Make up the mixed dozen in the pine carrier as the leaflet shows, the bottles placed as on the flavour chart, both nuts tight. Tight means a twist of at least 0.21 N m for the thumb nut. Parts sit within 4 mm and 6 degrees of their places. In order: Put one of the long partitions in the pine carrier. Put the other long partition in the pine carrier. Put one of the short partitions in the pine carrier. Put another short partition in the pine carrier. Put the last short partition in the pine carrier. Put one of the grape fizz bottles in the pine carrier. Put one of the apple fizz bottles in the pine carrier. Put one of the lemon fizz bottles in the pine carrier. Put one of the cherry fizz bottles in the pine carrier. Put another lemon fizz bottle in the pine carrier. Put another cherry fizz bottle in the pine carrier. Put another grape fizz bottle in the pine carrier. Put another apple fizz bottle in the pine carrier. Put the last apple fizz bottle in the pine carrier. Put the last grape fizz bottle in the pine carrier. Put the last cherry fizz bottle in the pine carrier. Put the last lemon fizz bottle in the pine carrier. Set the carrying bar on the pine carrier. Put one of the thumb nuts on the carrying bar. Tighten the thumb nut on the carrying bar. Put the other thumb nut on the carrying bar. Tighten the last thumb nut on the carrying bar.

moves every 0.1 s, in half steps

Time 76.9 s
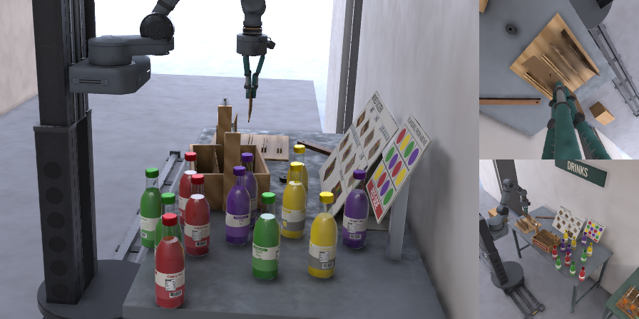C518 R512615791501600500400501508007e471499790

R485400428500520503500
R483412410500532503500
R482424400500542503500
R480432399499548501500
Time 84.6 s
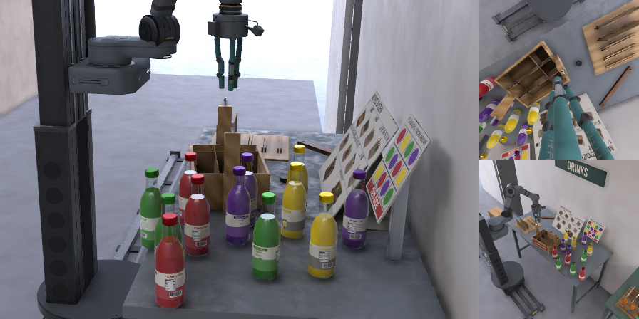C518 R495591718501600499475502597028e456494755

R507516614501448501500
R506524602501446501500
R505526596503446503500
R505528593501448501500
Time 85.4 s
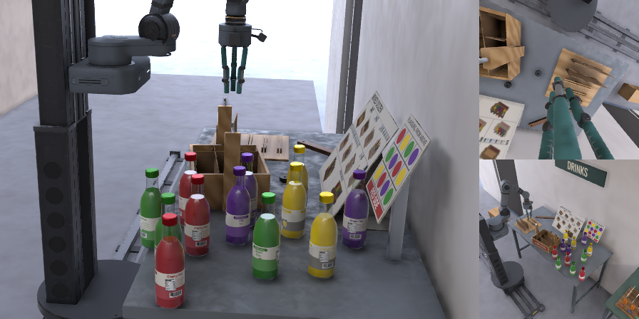C518 R498605761499600499412500547028e455493776

R506548602501448499500
R507554606503450500500
R506560602501458501500
R507562592500468500500
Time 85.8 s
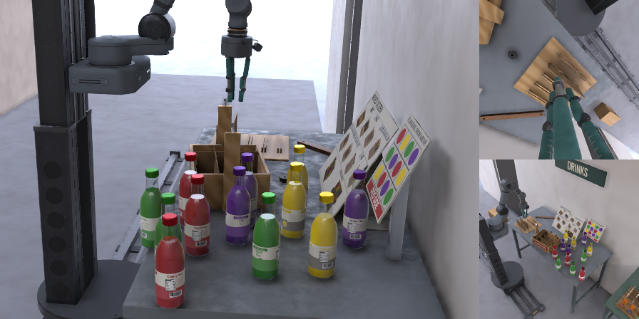C518 R499617784499600499401499514028e463496787

R503558575501480499500
R503550552
R504538528
R503524511
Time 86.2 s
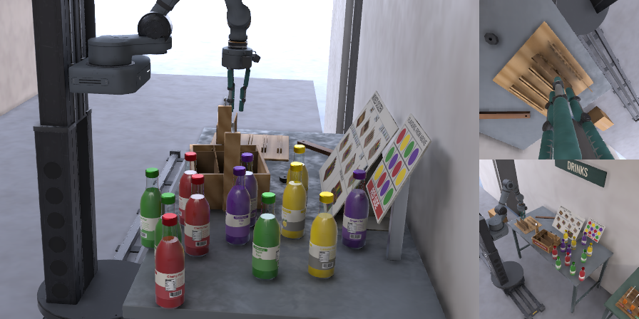C518 R500627794499600499400499508028e472501794

R501512501
hold
hold
hold
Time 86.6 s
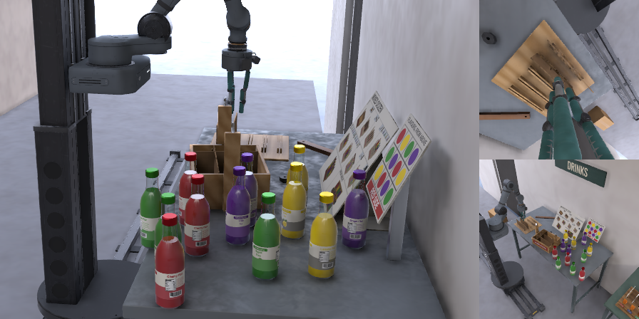C518 R500628794499600500400499508028e473502794

hold
R499518501
R499536501
R500546500
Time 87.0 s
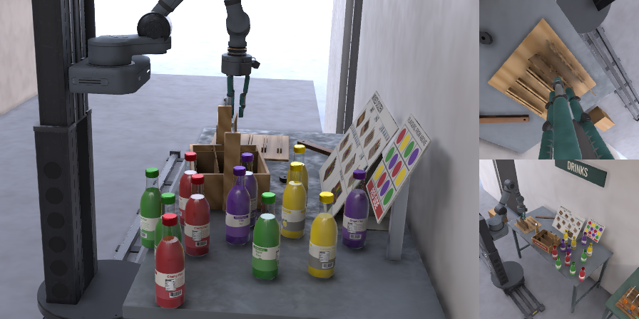C518 R500633794499600500400499508028e477505795

R500546500
R499536501
R499522501
R500510500
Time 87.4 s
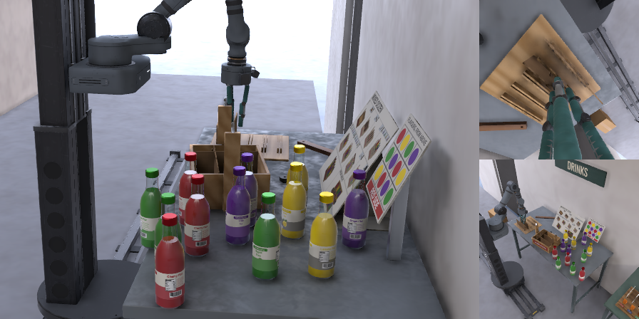C518 R500640794499600500400499508028e483510795

hold
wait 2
R500500500500500500472
hold
hold
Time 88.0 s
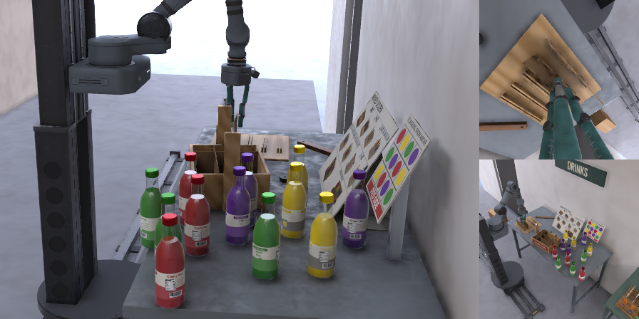C518 R500641794499600500400499508023e483510795

hold
hold
hold
hold
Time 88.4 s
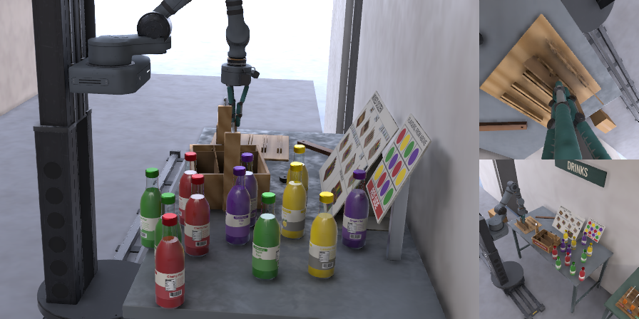C518 R500641794499600500400499508008e483510795

hold
R499496501
R500476500
R500450500
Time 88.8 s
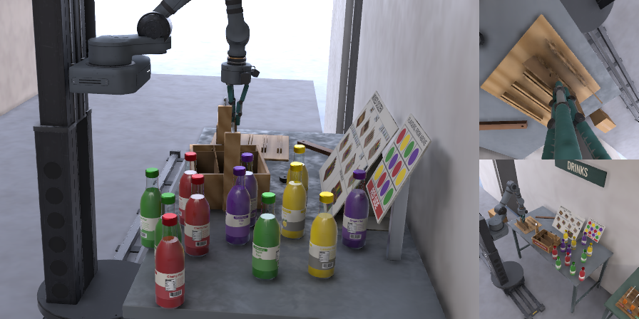C518 R500638794500600500400500508007e481509795

R500422500
R500404497
R500390486
R499382472
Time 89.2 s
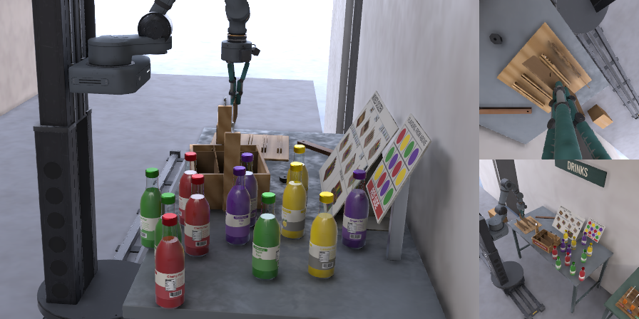C518 R500618793500600500400500508007e464497793

R499384452500508503500
R498392435500516503500
R498404421500524503500
R498414410499530501500
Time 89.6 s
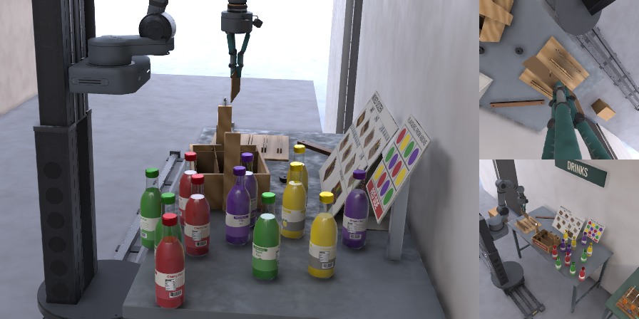C518 R499594780500600500402500519007e448491786

R497426398499538501500
R497436390500546503500
R497450387500550503500
R496462386499552501500
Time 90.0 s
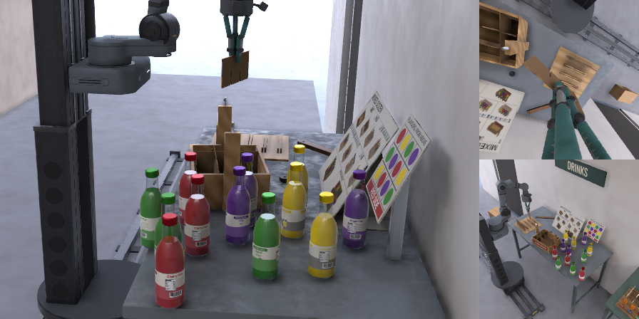C518 R498579757500600501413500549007e446491778

R494474390499554501500
R496482391497554500500
R497494393497552500500
R496502391497554500500
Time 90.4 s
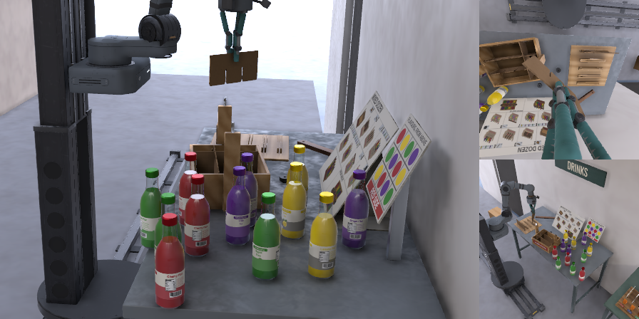C518 R497575733499600500440499580007e450491766

R494514387499554499500
R495526383499550499500
R496544386499546499500
R496560388497540500500
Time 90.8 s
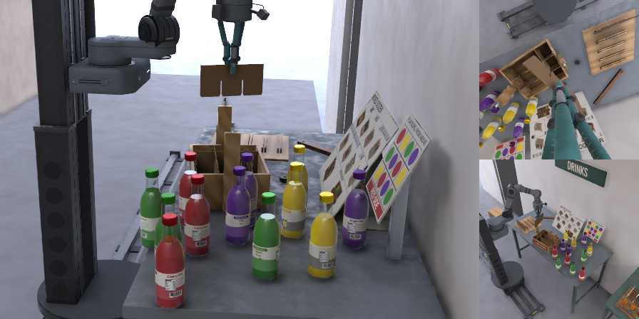C518 R496581708499600501475499597007e457495750

R496576400497530500500
R498588415497520497500
R497594436497510497500
R498592459
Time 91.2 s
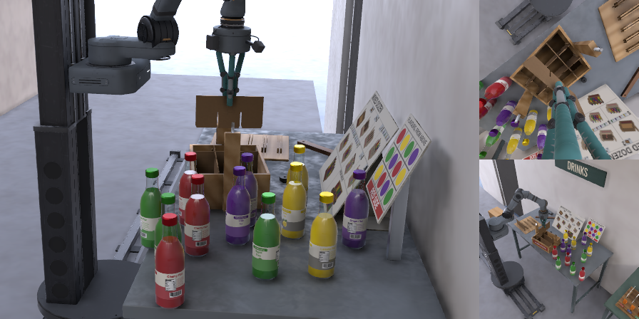C518 R495600689499600501492499600007e464504732

R499580477
R501562490
R501538499
R500520503499500499500
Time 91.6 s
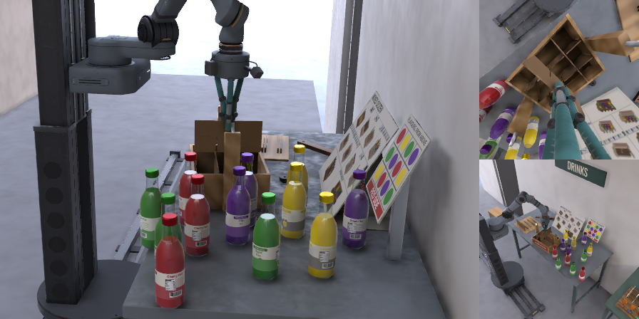C518 R494613685499600501492499600007e467509727

hold
hold
hold
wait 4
R501502499
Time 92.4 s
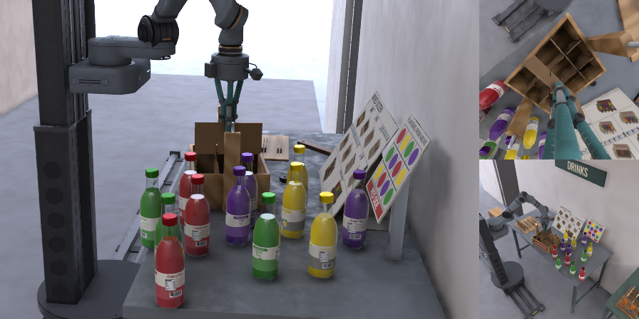C518 R495615686500600500492500600007e467509727

R500508497
R499510499497500500500
R497510500
R499510501
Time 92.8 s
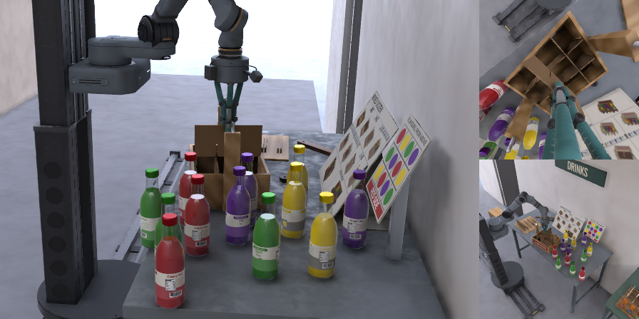C518 R494616685500600499492501600007e467510727

R500512500
R501512499
R500512500
R500510500
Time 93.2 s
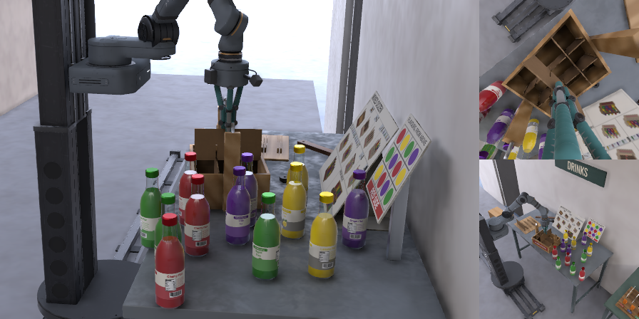C518 R494619685500600499492501600007e468511726

R500508500
hold
hold
R501500501
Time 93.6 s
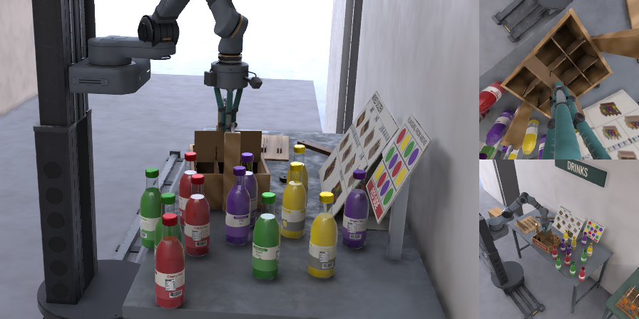C518 R494620685500600499492501600007e468512726

R500508503
R500520500
R500530500
R500536500
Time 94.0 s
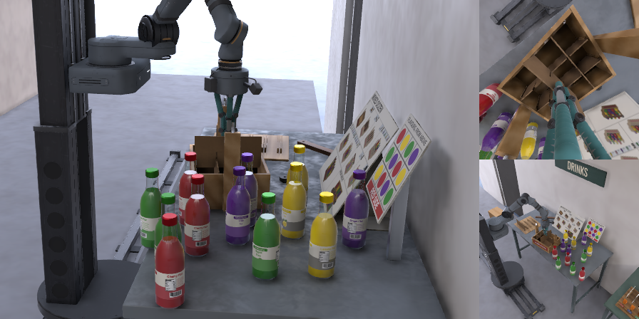C518 R495625685500600499492501600007e469514724

R499542501
R499544499
R499542499
R500540500
